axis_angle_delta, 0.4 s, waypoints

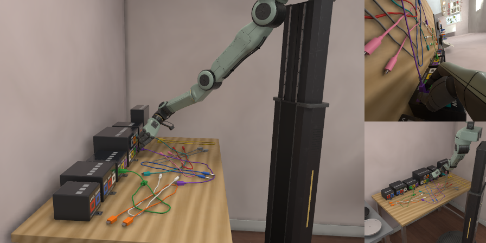R 555 -402 51, 63 -18 -76, 30 95 2, 0, tips 27 47 146, 20 78 151, 8 54 76, -13 52 67. Base. Camera 862 1182 525, -32 -93 -20, -95 32 1

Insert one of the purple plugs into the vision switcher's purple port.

position: -0.8 0.5 0.0; rotation: -0.66 -0.46 -0.60 0.4; thumb: -0.6 2.4 -1.0; index: 0.7 -3.9 -1.6; middle: 0.0 0.0 0.0; ring: 0.0 0.0 0.0
base: 0.0 0.0 0.0
